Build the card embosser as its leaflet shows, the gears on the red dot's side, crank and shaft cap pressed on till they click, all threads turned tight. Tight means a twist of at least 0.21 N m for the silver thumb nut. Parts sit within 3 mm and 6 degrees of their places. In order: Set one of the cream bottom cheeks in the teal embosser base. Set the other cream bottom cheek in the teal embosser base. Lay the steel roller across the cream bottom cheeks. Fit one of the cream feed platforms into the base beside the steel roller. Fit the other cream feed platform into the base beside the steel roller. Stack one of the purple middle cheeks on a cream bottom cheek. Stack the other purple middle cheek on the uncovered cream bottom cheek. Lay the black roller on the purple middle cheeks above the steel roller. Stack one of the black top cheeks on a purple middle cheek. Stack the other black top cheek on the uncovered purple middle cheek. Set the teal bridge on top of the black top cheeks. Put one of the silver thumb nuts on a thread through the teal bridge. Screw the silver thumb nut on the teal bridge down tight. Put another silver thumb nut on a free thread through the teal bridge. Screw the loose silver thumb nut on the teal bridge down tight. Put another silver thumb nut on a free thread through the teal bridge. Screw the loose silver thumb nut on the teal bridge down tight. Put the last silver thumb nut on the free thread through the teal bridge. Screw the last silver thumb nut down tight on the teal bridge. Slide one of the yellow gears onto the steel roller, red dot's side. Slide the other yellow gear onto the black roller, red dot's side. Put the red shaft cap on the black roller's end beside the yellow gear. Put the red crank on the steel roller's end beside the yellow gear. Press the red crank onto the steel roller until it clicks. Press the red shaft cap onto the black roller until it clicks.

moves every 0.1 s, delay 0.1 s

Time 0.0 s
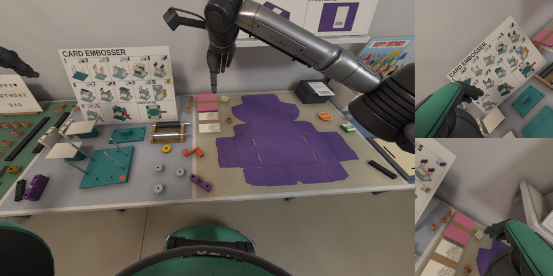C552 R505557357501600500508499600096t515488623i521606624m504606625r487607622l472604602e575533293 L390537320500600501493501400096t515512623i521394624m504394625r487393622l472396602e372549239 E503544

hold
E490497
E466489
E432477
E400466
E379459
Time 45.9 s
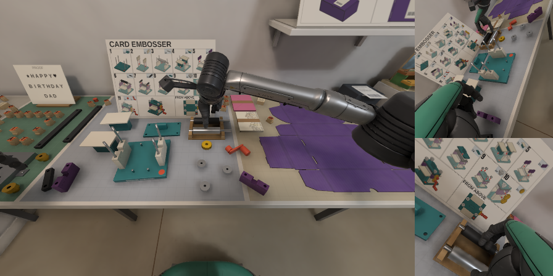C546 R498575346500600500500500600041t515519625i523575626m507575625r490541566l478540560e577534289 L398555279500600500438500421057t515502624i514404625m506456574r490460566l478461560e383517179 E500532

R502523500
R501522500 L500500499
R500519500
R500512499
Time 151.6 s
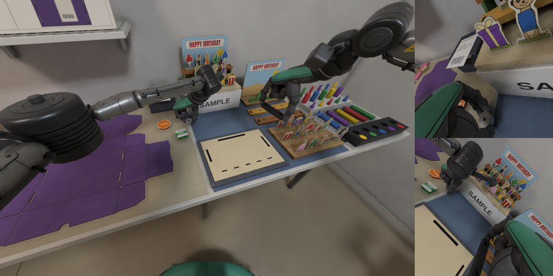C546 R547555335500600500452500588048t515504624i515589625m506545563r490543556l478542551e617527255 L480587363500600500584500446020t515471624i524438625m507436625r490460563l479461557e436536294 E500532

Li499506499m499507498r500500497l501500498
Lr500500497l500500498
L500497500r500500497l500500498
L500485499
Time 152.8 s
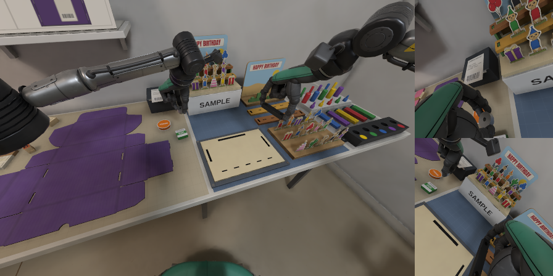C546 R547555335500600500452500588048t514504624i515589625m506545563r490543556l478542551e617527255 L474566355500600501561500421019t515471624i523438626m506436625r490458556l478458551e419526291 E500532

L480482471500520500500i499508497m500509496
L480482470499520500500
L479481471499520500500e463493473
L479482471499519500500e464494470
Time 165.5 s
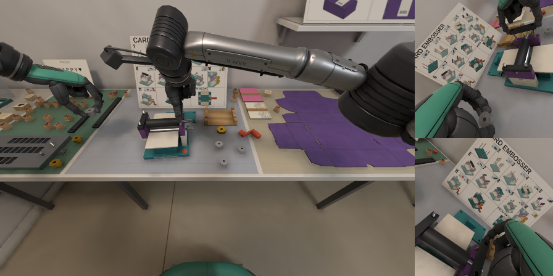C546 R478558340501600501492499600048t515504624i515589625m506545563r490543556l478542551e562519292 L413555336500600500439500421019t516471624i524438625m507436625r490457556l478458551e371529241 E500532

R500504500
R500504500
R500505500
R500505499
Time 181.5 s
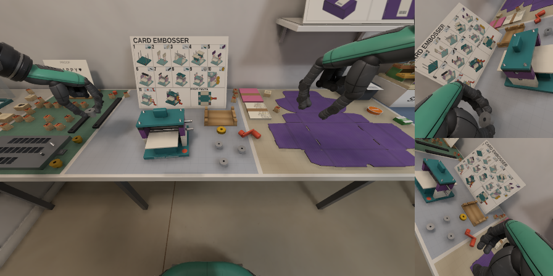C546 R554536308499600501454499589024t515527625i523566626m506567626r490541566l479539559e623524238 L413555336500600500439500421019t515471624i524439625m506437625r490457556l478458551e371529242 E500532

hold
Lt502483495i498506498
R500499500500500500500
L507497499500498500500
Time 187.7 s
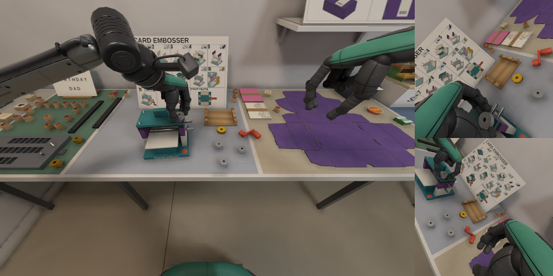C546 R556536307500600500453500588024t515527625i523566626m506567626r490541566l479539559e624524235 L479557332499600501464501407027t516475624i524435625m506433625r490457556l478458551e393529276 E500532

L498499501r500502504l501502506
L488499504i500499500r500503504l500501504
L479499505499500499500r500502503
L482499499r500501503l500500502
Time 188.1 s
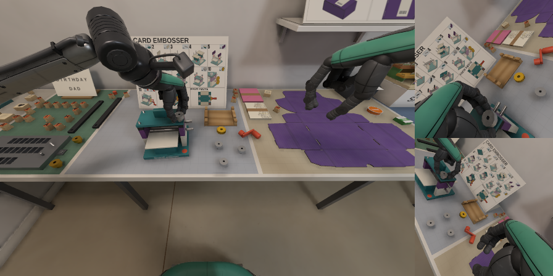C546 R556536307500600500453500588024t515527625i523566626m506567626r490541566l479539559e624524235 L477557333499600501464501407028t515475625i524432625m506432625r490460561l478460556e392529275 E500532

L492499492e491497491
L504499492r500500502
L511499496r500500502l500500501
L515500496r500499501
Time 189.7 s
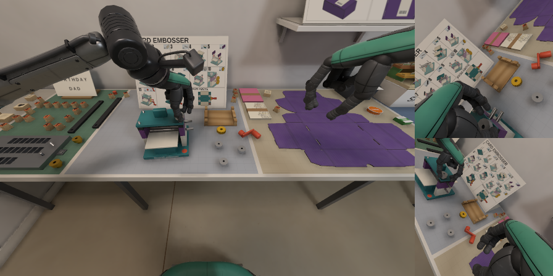C546 R556536308500600500453500588024t515527625i523566626m506567626r490541566l479539559e624524235 L480556334500600500464500407030t519477625i524432626m506432625r490460566l479461560e395529278 E500532

L486500508t494496499
L485500504t494494499e490498491
L484500496t496492499
L488500489t500496499
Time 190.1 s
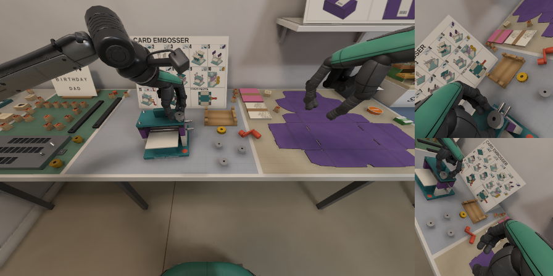C546 R556536307500600500453500588024t515527625i523566626m506567626r490541566l479539559e624524235 L475556335500600500464500407028t513475624i524432626m506432625r490460566l479461560e392529275 E500532

L495499486t502500500
L504499491
L512500496
L516500496t501501500
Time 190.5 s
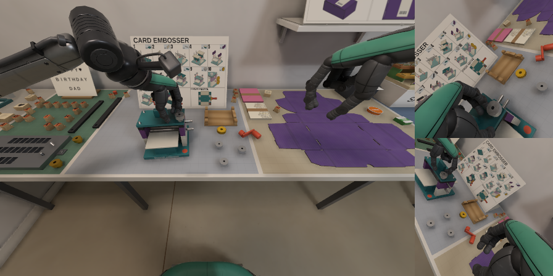C546 R556535307500600500453500588024t515527625i523566626m506567626r490541566l479539559e624524235 L473556331500600501464501407028t515474624i523429626m506432625r490460566l479461560e389529272 E500532

L516500494i500504499
L515499493i500505498
L514499492i500506498
L513500490
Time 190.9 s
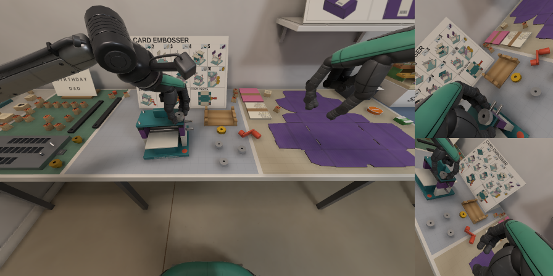C546 R556535307500600500453500588024t515527625i523566626m506567626r490541566l479539559e624524235 L479556330500600500464500407030t515474624i524431625m506428626r490460566l479461560e392528275 E500532

L511500491i500501500m500505499
L509500503i500499500m500507498
L506500517i500498501m500508498
L500500518
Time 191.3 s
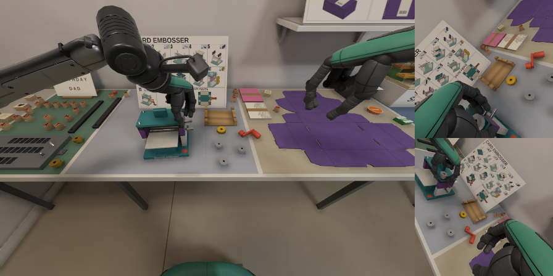C546 R556535307500600500453500588024t515527625i523566626m506567626r490541566l479539559e624524235 L483556330500600500464500407027t515474624i524433625m506432625r490460566l479461560e395528278 E500532

L493500510m500499500e498497498
L488499504m500498501
L485499503t498500500
L485500506t495499500
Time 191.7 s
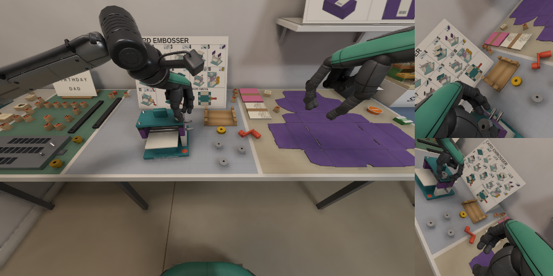C546 R556536308500600500453500588024t515527625i523566626m506567626r490541566l479539559e624524235 L480557334500600500464500407030t520476625i524432625m506432625r490460566l479461560e395528278 E500532

L485500508t494497500
L485500504t494494499
L484499496t495493499
L489499489t499497500
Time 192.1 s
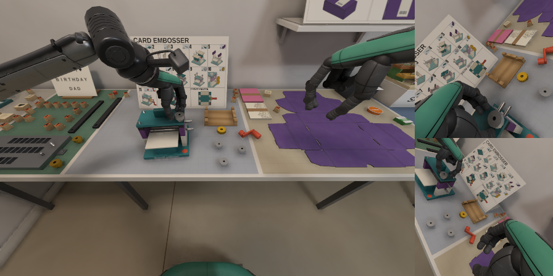C546 R556536307500600500453500588024t515527625i523566626m506567626r490541566l479539559e624524235 L475557335500600500464500407028t513475624i524432625m506432626r490460566l479461560e392529275 E500532

L495499486t502500500
L504500491
L511500496t502501500
L515500496
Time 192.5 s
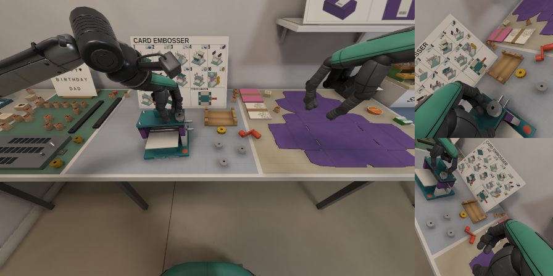C546 R556536308500600500453500588024t515527625i523566626m506567626r490541566l479539559e624524235 L473556332500600501464501407028t514474624i523430626m506432626r490460566l479461560e389529272 E500532

L516499494i501504499
L516499493
L515499492i500507499
L513500490
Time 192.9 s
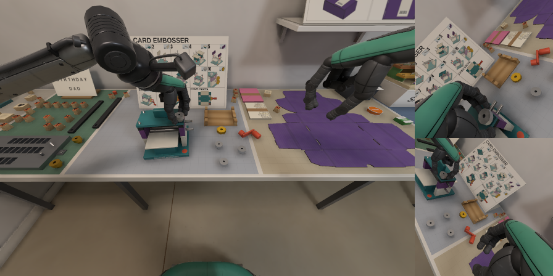C546 R556536307500600500453500588024t515527625i523566626m506567626r490541566l479539559e624524235 L479556330500600500464500407030t515474624i524431625m506428626r490460566l479461560e392529275 E500532

L511500491i500501500m500505498
L509500503i500498500m500507498
L507500517m500508497e509497508
L500500518m500504499
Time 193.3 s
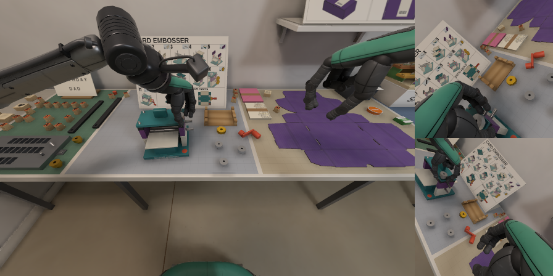C546 R556536308500600500453500588024t515527625i523566626m506567626r490541566l479539559e624524235 L483556330500600500464500407027t515474624i524433625m506432625r490460566l479461560e395529278 E500532

L493500510m500499500
L488499504m500498501
L485499503
L485500506t495499499
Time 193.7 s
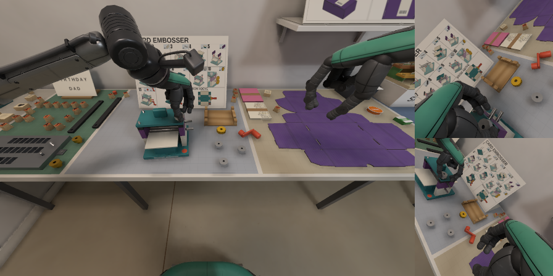C546 R556535307500600500453500588024t515527625i523566626m506567626r490541566l479539559e624524235 L481556333500600500464500407029t519476625i524432625m506432625r490460566l479461560e395528278 E500532

L485500508t494497499
L484500504t494494499
L484499497t496493499
L490500495t500497500
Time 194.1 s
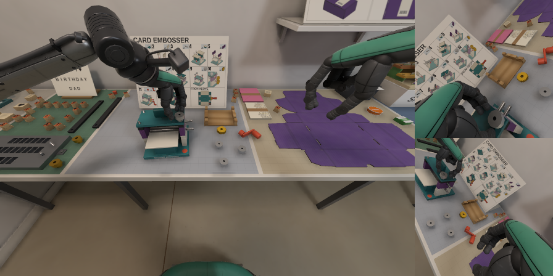C546 R556535307500600500453500588024t515527625i523566626m506567626r490541566l479539559e624524235 L474556335500600500464500407028t513475624i524432625m506432625r490460566l479461560e392529275 E500532

L496499497t502500500
hold
hold
L499500494
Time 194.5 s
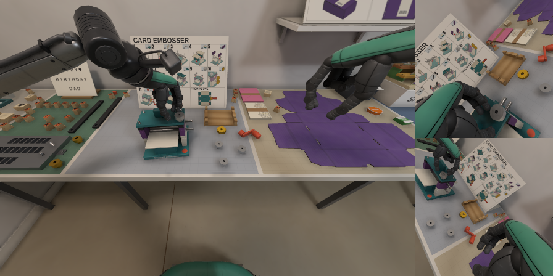C546 R556535307500600500453500588024t515527625i523566626m506567626r490541566l479539559e624524235 L473556334500600500464500407027t515474624i524432625m506432625r490460566l479461560e390529273 E500532

L499500489
L504500490
L511500496
L516500496
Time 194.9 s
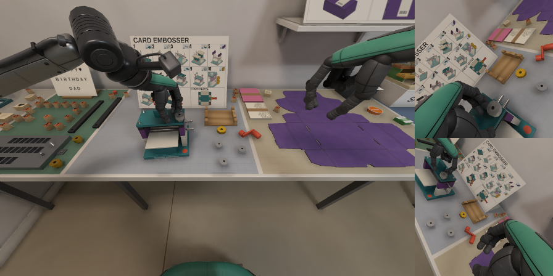C546 R556535307500600500453500588024t515527625i523566626m506567626r490541566l479539559e624524235 L473556331500600500465500406029t515474624i524429625m506432625r490460566l479461560e389529272 E500532

L516500494i500504500
L516499492
L514499492i500506499
L513500490i500505499e506496505
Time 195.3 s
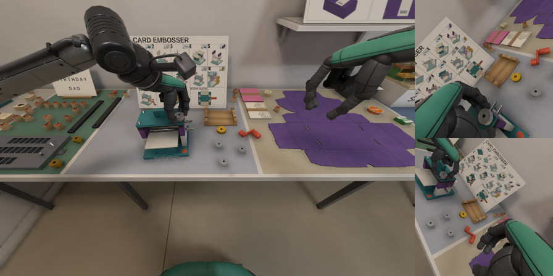C546 R556535307500600500453500588024t515527625i523566626m506567626r490541566l479539559e624524235 L479556330500600500465500407030t515474624i524431626m506428626r490460566l479461560e392529275 E500532

L511500491i500501500m500505499
L509500503i500499500m500507498
L506500517i500498500m500508498
L500500518
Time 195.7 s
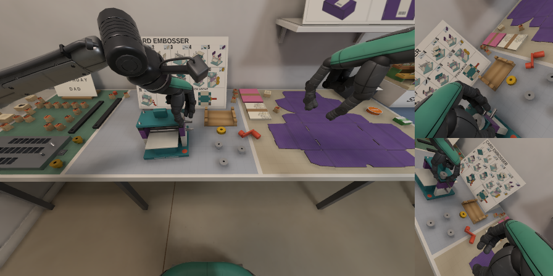C546 R556536308500600500453500588024t515527625i523566626m506567626r490541566l479539559e624524235 L483557330500600500464500407027t515474624i524433625m506432625r490460566l479461560e395528278 E500532

L493500510m500500501
L488500504m500498500
L485499503m500498500
L485500506t495499500
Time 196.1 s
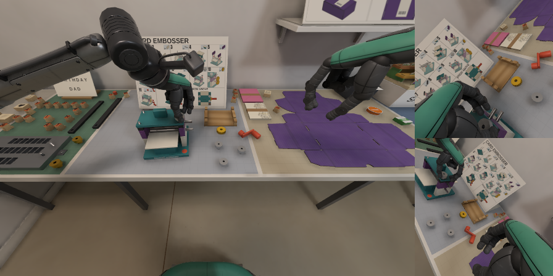C546 R556536308500600500453500588024t515527625i523566626m506567626r490541566l479539559e624524235 L481557333500600500464500407028t519476625i524432625m506433625r490460566l479461560e395529278 E500532

L485501508t494497499
L485501504t494494499
L484500496t496493499
L489499489t500497500
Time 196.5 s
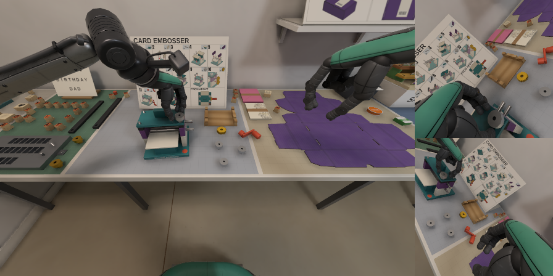C546 R556536308500600500453500588024t515527625i523566626m506567626r490541566l479539559e624524235 L475557335500600500464500407028t513475624i524432625m506432625r490460566l479461560e392529275 E500532

L495499486t502500500
L504499491t502501500
L511500496
L515500496e506496507
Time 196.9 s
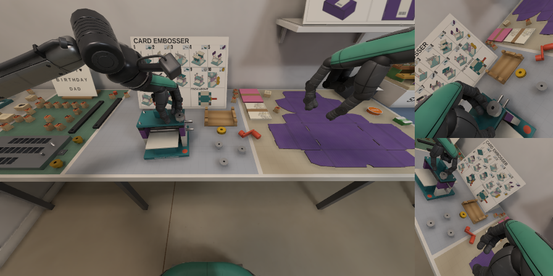C546 R556536308500600500453500588024t515527625i523566626m506567626r490541566l479539559e624524235 L473557332500600501465501407029t515474624i523429625m506432625r490460566l479461560e389530272 E500532

L516500494i500504500
L516499492
L515500492i500507499
L513500490
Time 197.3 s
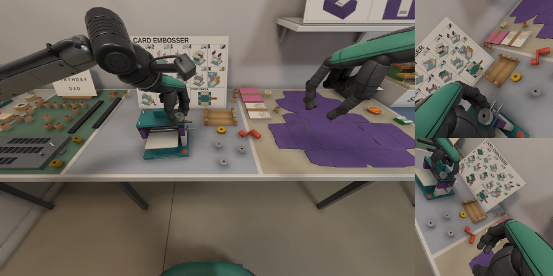C546 R556536307500600500453500588024t515527625i523566626m506567626r490541566l479539559e624524235 L479557330500600500465500406030t515474624i524431626m506428626r490460566l479461560e392528275 E500532

L511500491i500501499m500505499
L509500503i500498500m500507499
L507500517m500508498
L500500518
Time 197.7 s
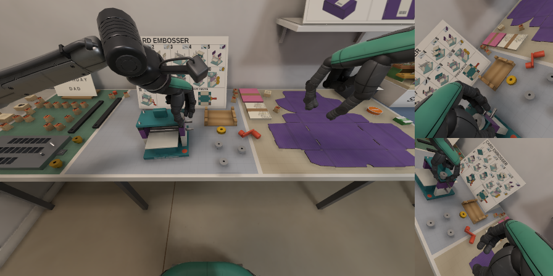C546 R556536308500600500453500588024t515527625i523566626m506567626r490541566l479539559e624524235 L482557329500600500464500407028t515474624i524433625m506429626r490460566l479461560e395528277 E500532

L493500510m501500500
L488500503m500498501
L485500503
L485500506t495499500
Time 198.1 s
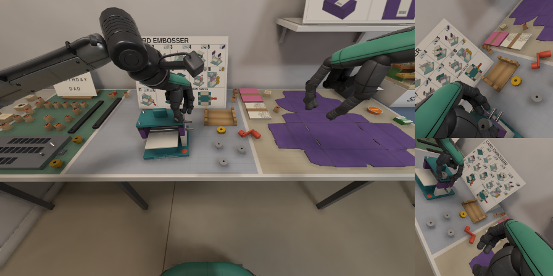C546 R556536308500600500453500588024t515527625i523566626m506567626r490541566l479539559e624524235 L480557333500600500464500407029t519476625i524432625m507433625r490460566l479461560e395529278 E500532

L485500508
L485501504t494495499
L484500496t496493499
L489500489t500497500
